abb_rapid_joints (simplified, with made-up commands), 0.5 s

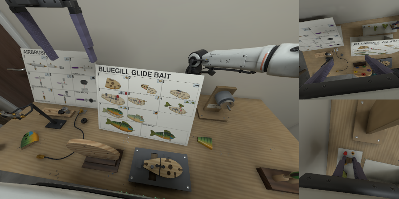R joints 104 16 -123 65 -66 69 -49, 584 -139 22, 3 0 -100, -100 1 -3, 29. L joints 148 43 -126 85 128 -102 33, 440 295 323, 0 0 -100, 0 -100 0, 128. Torso joints 388. Base. Head 7 46. Camera 150 10 458, 69 8 -72, 12 -99 0
T_ROB_R: MoveAbsJ [103.7,16.0,-123.3,64.9,-65.6,68.9,-48.5], v10, fine, tool0;
T_ROB_R: g_MoveTo 29.3;
T_ROB_L: MoveAbsJ [147.7,43.0,-125.8,85.0,128.1,-101.9,33.0], v10, fine, tool0;
T_ROB_L: g_MoveTo 128.0;
Set_torso [387.5];
Set_base [0.0,0.0,0.0];
Set_head [6.9,46.0];

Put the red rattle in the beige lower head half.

T_ROB_R: MoveAbsJ [106.8,16.6,-121.7,64.1,-64.0,73.3,-48.9], v80, fine, tool0;
T_ROB_R: g_MoveTo 24.3;
Set_base [-0.1,0.0,0.0];
Set_head [6.8,46.1];
